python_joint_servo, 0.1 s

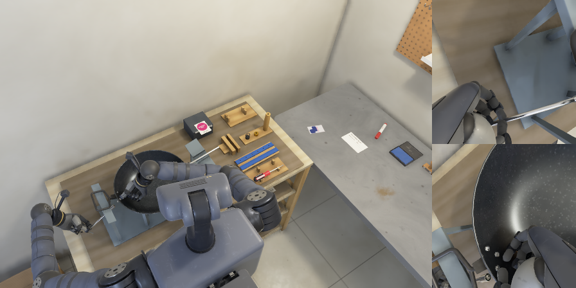R joints 51 14 -64 92 51 -75 134, 518 112 182, -7 86 -50, 44 -42 -79, 4, tips 18 34 107, 18 61 108, 6 43 74, -10 40 66, -21 39 60. L joints 43 41 -45 62 88 -89 23, 497 267 96, -70 -51 -49, -64 16 75, 0, tips 16 -41 105, 19 -54 106, 7 -45 63, -10 -43 56, -22 -41 51. Torso joints 772. Base. Camera -297 180 1478, 52 -33 -78, -51 -86 2
right.servo_j([0.892, 0.236, -1.109, 1.610, 0.898, -1.309, 2.338])
right.gripper.move(0.004)
right.move_thumb(0.018, 0.034, 0.107)
right.move_index(0.018, 0.061, 0.108)
right.move_middle(0.006, 0.043, 0.074)
right.move_ring(-0.010, 0.040, 0.066)
right.move_little(-0.021, 0.039, 0.060)
left.servo_j([0.754, 0.715, -0.781, 1.087, 1.531, -1.554, 0.396])
left.gripper.move(0.000)
left.move_thumb(0.016, -0.041, 0.105)
left.move_index(0.019, -0.054, 0.106)
left.move_middle(0.007, -0.045, 0.063)
left.move_ring(-0.010, -0.043, 0.056)
left.move_little(-0.022, -0.041, 0.051)
torso.move(0.772)
base.move(0.000, 0.000, 0.000)

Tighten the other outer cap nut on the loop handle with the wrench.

right.servo_j([0.895, 0.209, -1.082, 1.569, 0.949, -1.356, 2.386])
right.move_thumb(0.018, 0.033, 0.107)
right.move_index(0.018, 0.061, 0.107)
right.move_little(-0.020, 0.039, 0.060)
left.servo_j([0.792, 0.688, -0.809, 1.041, 1.513, -1.609, 0.438])
left.gripper.move(0.001)
left.move_thumb(0.024, -0.065, 0.089)
left.move_index(0.027, -0.026, 0.077)
left.move_ring(-0.011, -0.042, 0.056)
left.move_little(-0.021, -0.041, 0.052)
